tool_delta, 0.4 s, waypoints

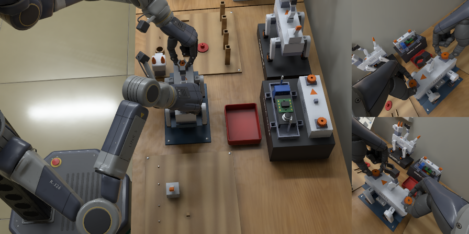R -45 1022 675, -7 97 22, 96 0 29, 10, tips 15 28 124, 16 62 125, 6 44 72, -10 40 64, -21 39 58. L -49 1021 821, -5 98 -22, -97 0 23, 10, tips 15 -29 125, 15 -63 126, 6 -43 73, -10 -40 65, -21 -39 59. Base. Camera 1181, -6 85 53, 100 7 0

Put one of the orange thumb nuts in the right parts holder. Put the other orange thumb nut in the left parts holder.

R502499490499500501490t501514497i502486496m500500496r500500496l501501496 L501500490500500500490t501484495i502514495m500500496r500500496l501499496 B500500500
